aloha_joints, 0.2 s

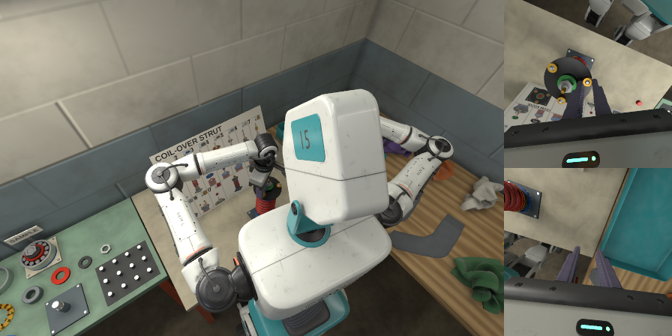R joints 104 76 -91 118 -81 100 22, 371 -349 1028, 0 0 -100, 36 -93 0, 36. L joints 101 10 -86 105 -78 93 -44, 341 -22 1033, 0 0 -100, -64 77 0, 19. Torso joints 387. Base. Camera -102 238 1856, 54 -27 -80, -42 -91 2
[1.760, 0.175, -1.496, 1.841, -1.364, 1.628, -0.765, 0.15, 1.818, 1.320, -1.593, 2.063, -1.414, 1.737, 0.391, 0.28, 0.387, 0.000, 0.000, 0.000]

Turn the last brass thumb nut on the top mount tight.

[1.744, 0.169, -1.498, 1.842, -1.381, 1.622, -0.870, 0.07, 1.817, 1.321, -1.594, 2.060, -1.414, 1.737, 0.388, 0.28, 0.387, 0.000, 0.000, 0.000]
